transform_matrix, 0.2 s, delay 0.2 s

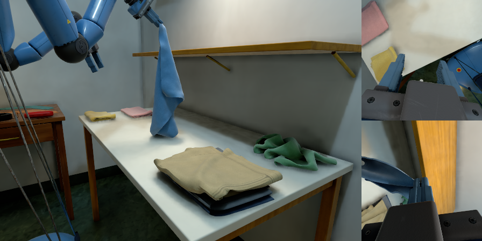R 586 -98 500, 78 -8 -62, 61 -6 79, 2. L 426 203 318, 37 -5 -93, -69 -68 -25, 60. Base. Camera 18 -958 350, 60 76 -25, 78 -62 0
right matrix: 0.099 0.614 0.783 0.586 0.995 -0.060 -0.079 -0.098 -0.002 0.787 -0.617 0.500; gripper: 0.002
left matrix: 0.619 -0.690 0.375 0.426 -0.731 -0.681 -0.046 0.203 0.287 -0.246 -0.926 0.318; gripper: 0.060
base: 0.000 0.000 0.000

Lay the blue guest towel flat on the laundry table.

right matrix: 0.115 0.610 0.784 0.593 0.993 -0.071 -0.091 -0.083 0.000 0.790 -0.614 0.500
left matrix: 0.619 -0.690 0.375 0.426 -0.731 -0.681 -0.046 0.203 0.287 -0.245 -0.926 0.318
base: -0.007 -0.022 0.015
